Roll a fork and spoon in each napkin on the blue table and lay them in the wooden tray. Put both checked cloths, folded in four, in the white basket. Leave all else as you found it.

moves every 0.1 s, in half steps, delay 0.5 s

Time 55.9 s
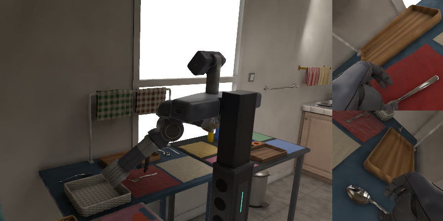C512 R500665696497600498420497440031t515524624i521570625m504570625r487570622l472572609e575612664 L473662596497600503564504423036t515478624i523428625m506427625r490460566l479461559e452627507

Rt500492501i500511502m500506501r500495497l501499499
Rt500479502i501520502m501517502r501478485l503486495
Rt500470500i502529500m502529501r502472467l506471481
Rt500472497i502526497m502529499r503476453l506470463
Rm501520498r502490460l506483458
Rr501499478l502496473
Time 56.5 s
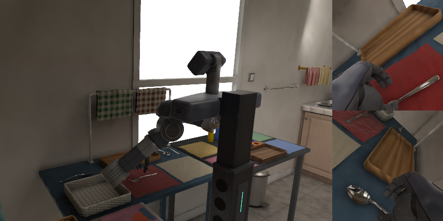C512 R500665696497600498420497440032t515524624i521570625m504570625r487570622l472572609e575612664 L472662596497600503564504423036t515478624i523428625m506427625r490460566l479461559e452627507

Rl500500488
Rr500500498l500500498
Rr500500499l500500498
Rt500502501i500498501m500498500l500500498 L499498499t500501500i500499500m500499500
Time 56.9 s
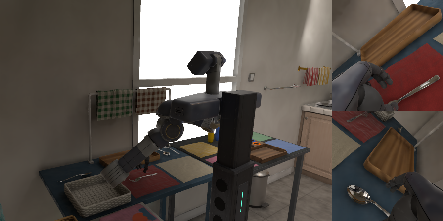C512 R500665696497600498420497440088t515496625i523600626m506597627r489541589l478544590e575612664 L472662596497600503564504423036t515478624i523428625m506427625r490460566l479461559e452627507

L493492498
R502498496t500504502i500496501m500495500l500500498 L483484499t500502500i500498500m500498500
R505498493t500508502i500499500m500498500r500500499l500500498 L472476499
R508498490t500513503i500498501m500497501r500500497l500500497 L462472500t500502500i500498500
R508498488t500502500m500499500r499500500l500500499 L455476501
